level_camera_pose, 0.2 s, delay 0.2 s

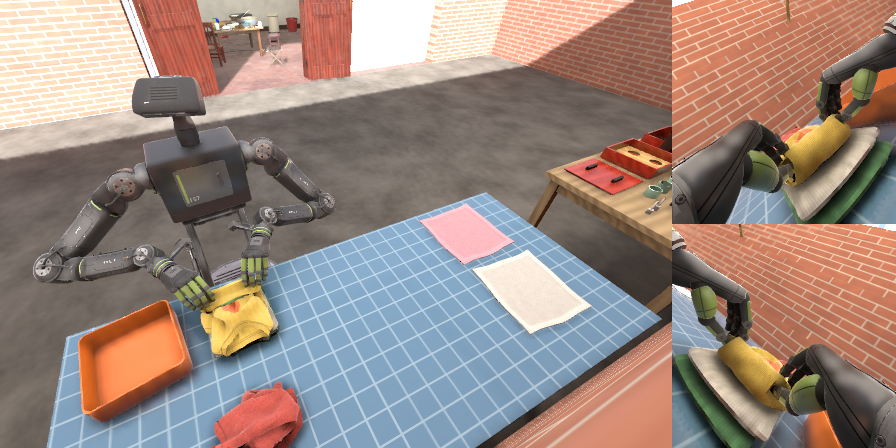R -366 752 497, 59 71 -39, 59 -71 -39, 2, tips 17 42 123, 22 61 126, 2 56 127, -12 50 121, -27 52 110. L -257 749 557, -1 71 -71, 1 71 71, 2, tips 18 -40 123, 22 -59 126, 2 -55 127, -13 -49 122, -27 -50 110. Base. Camera 1607, 0 68 74, 100 0 0
R409688374559571461559429461002t500500500i500500500m500500500r500500500l500500500 L436687389499571429501571571002t500500500i500500500m500500500r500500500l500500500 B500500500

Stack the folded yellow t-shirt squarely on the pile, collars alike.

R409689376558573462561431460000t501526487i499482493m502487494 L436687391499573432501568573000t501473487i497519492m502512494r500501500
